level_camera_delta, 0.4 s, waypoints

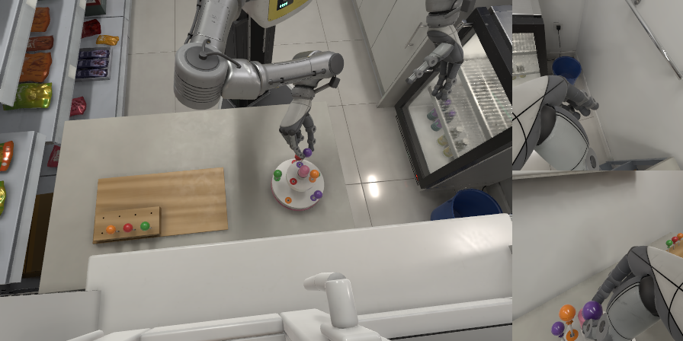R 162 749 348, 39 73 -57, -75 -10 -65, 11, tips 15 31 134, 16 68 135, 7 49 67, -11 47 60. L 464 610 470, -35 66 -67, -90 -44 4, 104, tips 9 10 133, 25 -112 135, 6 -113 135, -11 -113 131. Base. Camera 950, 2 93 36, 100 -2 0

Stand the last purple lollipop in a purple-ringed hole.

R500506500500499498489t499514496i502487496m500499501r500500500 L500500500500500500500 B500500500
